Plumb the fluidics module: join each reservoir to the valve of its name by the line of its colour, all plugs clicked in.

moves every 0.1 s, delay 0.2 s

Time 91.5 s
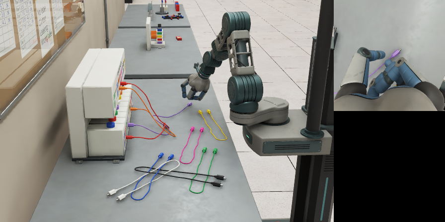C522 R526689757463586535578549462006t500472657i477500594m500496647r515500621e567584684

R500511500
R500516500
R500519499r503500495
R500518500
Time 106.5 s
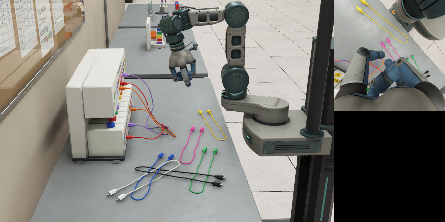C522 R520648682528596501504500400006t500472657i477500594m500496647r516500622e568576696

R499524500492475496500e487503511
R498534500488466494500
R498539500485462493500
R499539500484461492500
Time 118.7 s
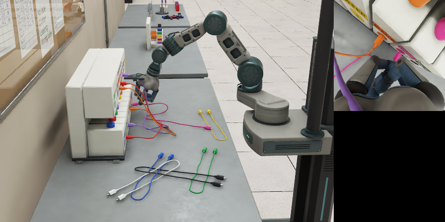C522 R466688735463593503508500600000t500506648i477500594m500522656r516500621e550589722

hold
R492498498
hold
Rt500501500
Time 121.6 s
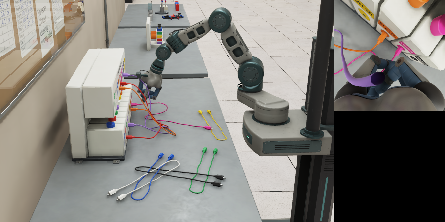C522 R473682735461592503507500600004t500505648i477500594m500528657r516500621e559585722

R552488501
R552489499501497498500
R549491494506489495500
R544494488511479492500
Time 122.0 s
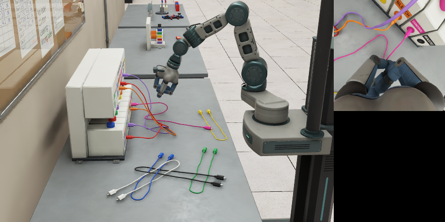C522 R494677735461592503505499600004t500505648i477500594m500528657r516500621e579578721

R534498482515471489500
R524502479516466486500
R518504477516463485500
R517505477515462484500
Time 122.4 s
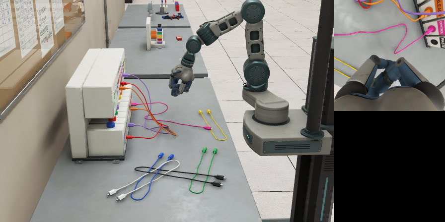C522 R510676729472596509466482592004t500505648i477500594m500528657r516500621e590576717

R517504478513462484500
R517505478512462483500
R517505478510463482500
R517504477509463481500
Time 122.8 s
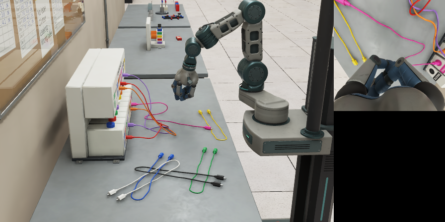C522 R518678719488598517418480553004t500505648i477500594m500528657r516500621e586576714

R518504477507463481500
R518505478505463480500
R517505479504463479500
R517505478503463478500
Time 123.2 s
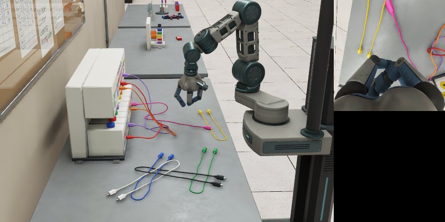C522 R526680710504597525400504500004t500505648i477500594m500528657r516500621e580576710

R517505477501464478500
R516505477499464477500e480506483
R511504475497465476500
R506504475496467476500
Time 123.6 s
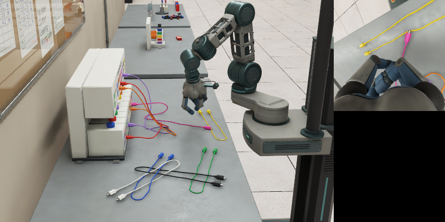C522 R534682700519592533421535449004t500505648i477500594m500528657r516500621e572577703

R501508476496471479500
R500512480496477483500
R500513489497488490500
R500513497
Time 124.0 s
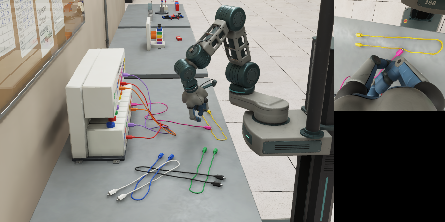C522 R536685690532586539464549421004t500505648i477500594m500528657r516500621e560581692

R500510500
R500505501500500501500
hold
R500500500
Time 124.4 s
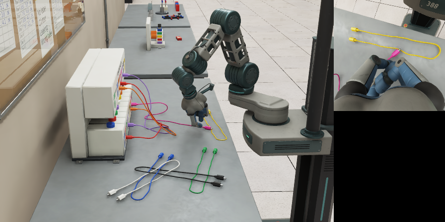C522 R536689689533586539468549419004t500505648i477500594m500528657r516500621e557582690

hold
hold
Rt500492506m500491501
Rt500481506m500486497
Rt500482505m500486496
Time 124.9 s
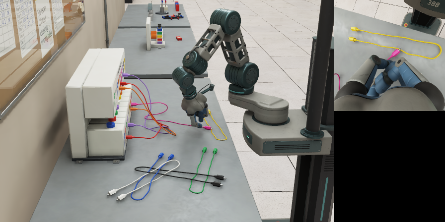C522 R535689689533586539468549419005t500504649i477500594m500527658r516500621e557582690

Rt500482503m500484493
Rt500482504m500485494
Rt500486503m500486494
Rm500487494
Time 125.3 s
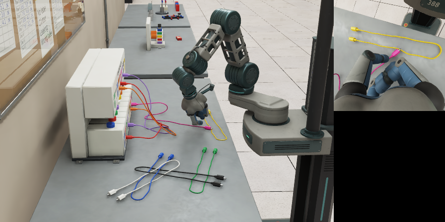C522 R535689689533586539468549419010t500480656i477500594m500509652r516500621e557582690

Rm500492496
hold
hold
R500505500i500500503r503500495
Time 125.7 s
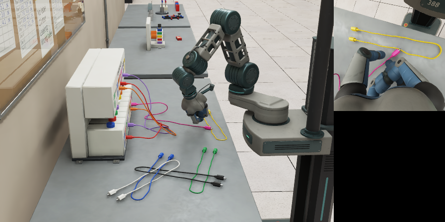C522 R535689689533586539468549419007t500472657i477500594m500497647r516500621e557582690

R500511500
R500516500500499500500
R500519500r503500495
R500518500
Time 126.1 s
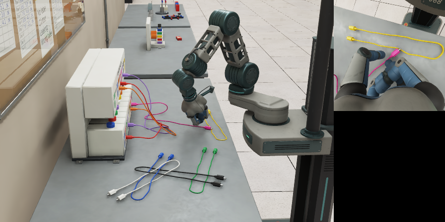C522 R535693689532586540468549419006t500472657i477500594m500497647r515500622e555584688

R500514500
R500509500
R500506500
R500503500
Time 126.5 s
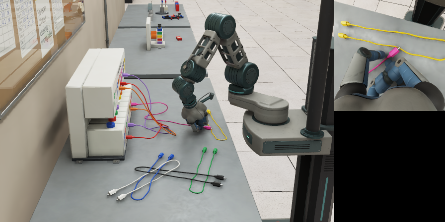C522 R536699690532586540468549419006t500472657i477500594m500497647r515500622e551586686

hold
Rm500500501
hold
Rt500504501m500499501
Rm500500501
Rt500510496
Rt500511496m500502501
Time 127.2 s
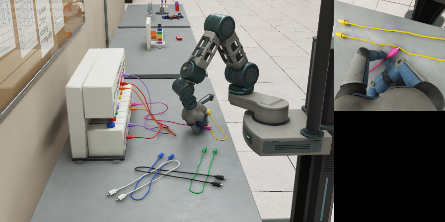C522 R535700689532586540468549419003t500474658i477500594m500495647r515500622e551586686

Rt500511496
Rt500510495m500503500
Rt500510495
Rm500501500
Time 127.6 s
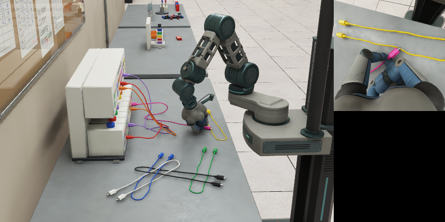C522 R536700690532586540468550419000t500480656i477500594m500497647r515500622e551586686

hold
Rm500497500
hold
hold
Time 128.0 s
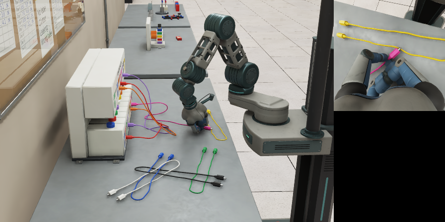C522 R536700690532586540468550419000t500482655i477500594m500498646r515500622e551586686

R499496500499500500500
R499491500498501501500
R499486501497503505500m500499500
R498483503495506508500t500509496m500498499
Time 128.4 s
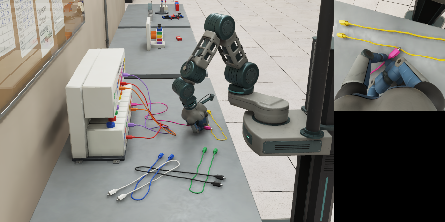C522 R535699689532586539468549419000t500482655i477500594m500497647r515500622e553585687

R497483504493508510500
R497484503492509511500t500509495m500497498
R497485503491509511500t500509495m500496498
R496486503491509511500
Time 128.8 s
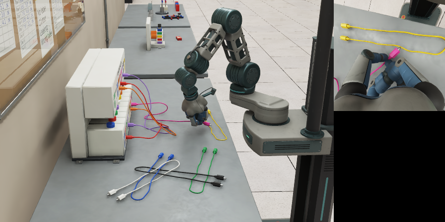C522 R534692690524593529455537419000t500482655i477500594m500497647r515500622e564580698

R497489503493508508500
R498492502495505505500
hold
R500499500499501501500
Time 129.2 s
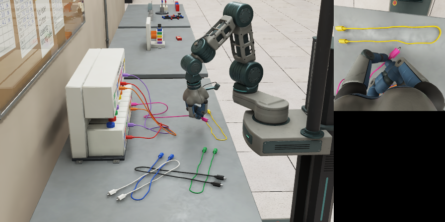C522 R533687691513598516441521422000t500482655i477500594m500497647r515500622e574577706

R500500500500501500500
hold
R500499500i499500504m500498499r507500489
R500496503500503501500
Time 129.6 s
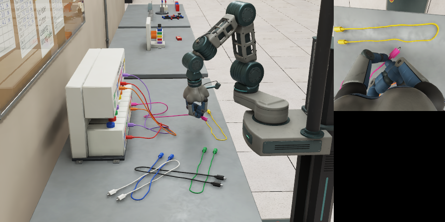C522 R532686691512598514439519423000t500482655i477500594m500497647r515500622e575577706

R500492507500508503500m500496498
R500484514501516505500t500510495m500495497r507500489
R500476520501523508500m500494497
R498469526500531510500m500493496
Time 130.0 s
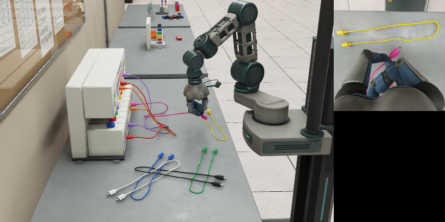C522 R532682694510599514429516431000t500483655i477500594m500497647r516500622e580576709

R495465529499537511500
R487466525498540512500
R479469519497541512500
R468473513496541511500
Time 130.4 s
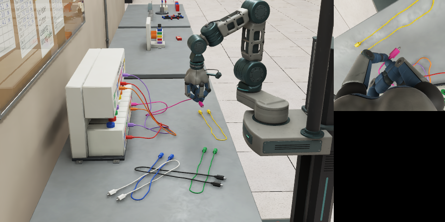C522 R529668705499600509403501476000t500482655i477500594m500497648r516500622e594576716

R459477507495541511500
R453481502494541511500
R451482500492541511500e475501497
R450482499491540510500
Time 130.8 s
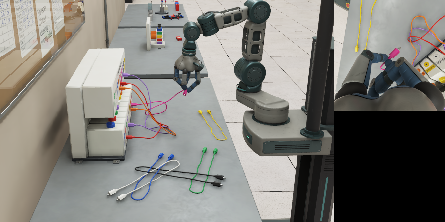C522 R513658709488599506408486538000t500482655i477500594m500497648r516500622e590576714

R450482499489540510500
R448482498488540510500
R450483499487540510500
R454484499487537509500
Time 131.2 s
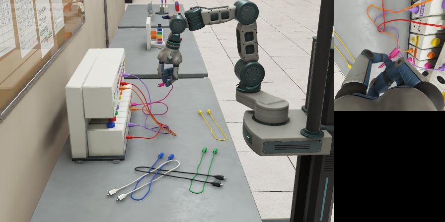C522 R490650709476597502449486585000t500482655i477500594m500497648r516500622e577577713

R458487499488531507500
R463497499492521505500
R468507499495512503500
R475510499498505502500
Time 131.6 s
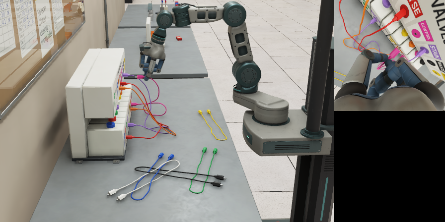C522 R472645709467594499493498600000t500482655i477500594m500497648r516500622e565579711

R483508499
R491504500
R495501500
hold
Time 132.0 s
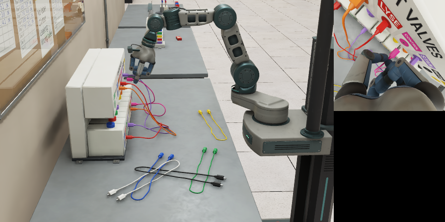C522 R464648709466594499497500600000t500482655i477500594m500497648r516500622e558581710

hold
hold
R497499499
R494498499500500499500
R493498499500500498500
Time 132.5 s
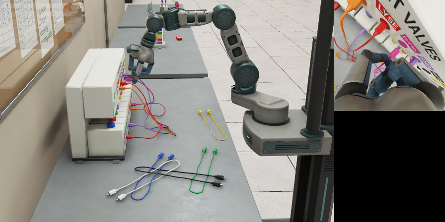C522 R463648709465594499497500600000t500482655i477500594m500497648r516500622e557581710

R494499500
R494498500
R493497500
R491497499
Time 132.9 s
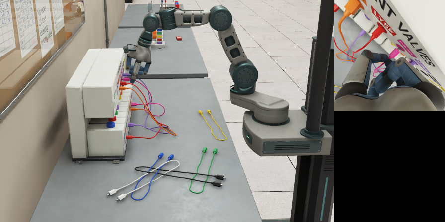C522 R460647708467595499497500600000t500482655i477500594m500497648r516500622e553582709

R489498498m500499499
R488499498m500498498
R488500498m500497497
R490499498m500495497
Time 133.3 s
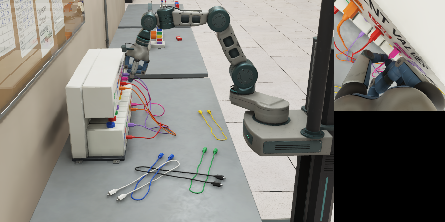C522 R458647708468595499497500600000t500483655i477500594m500498647r516500622e551583709

R491499499500500502500m500493496
R493499499m500492496
R496499499
R499499500e504501503
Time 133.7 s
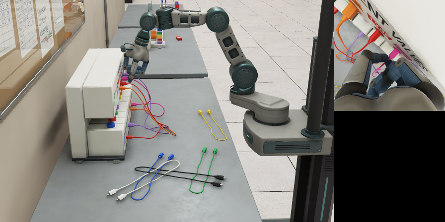C522 R458647708468595499497500600000t500483655i477500594m500498647r516500622e550583709

R501499500
R501499500m500498499
Rm500497498
R500500500m500496497
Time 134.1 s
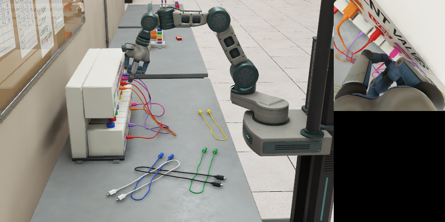C522 R459647708467594499497500600000t500483655i477500594m500497648r516500622e552583710

Rm500494496
Rt500493499
Rt500491498m500492495
Rt500492497m500492494
Rt500494501m500497498
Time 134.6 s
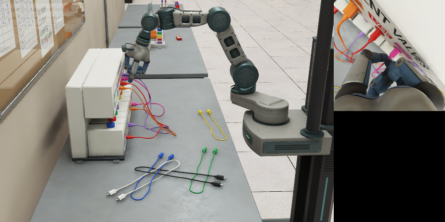C522 R459647709467594499497500600000t500477654i477500594m500495646r516500622e552583710

Rt500497503m500500499
Rt500498504m500501501
hold
hold
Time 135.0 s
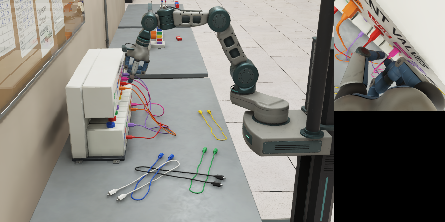C522 R459647708467594499497500600005t500472657i477500594m500496647r516500622e552583710

R500500500
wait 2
R504495500r509500483
R509489500
R517484500
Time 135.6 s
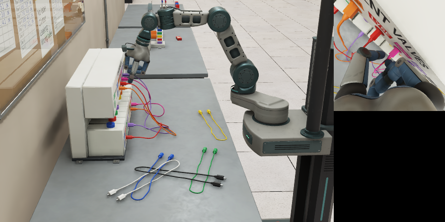C522 R459646708467594499497500600006t500472657i477500594m500496647r516500622e553583710

R524482499501499500500
R530484490504491500500
R532489478508482500500
R525496464512472500500
